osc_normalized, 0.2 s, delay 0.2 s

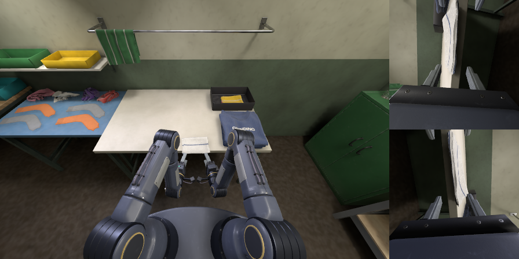R 494 -76 807, 95 23 -19, 19 1 98, 56. L 493 61 808, 96 -22 -19, -19 0 -98, 56. Base. Head 0 49. Camera 52 0 1603, 66 0 -75, 0 -100 0

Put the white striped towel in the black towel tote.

[0.012, -0.001, -0.002, 0.000, 0.000, 0.000, -0.03, 0.014, 0.000, 0.000, 0.000, 0.000, 0.000, -0.02, 0.000, 0.000, 0.000, 0.000, 0.000]
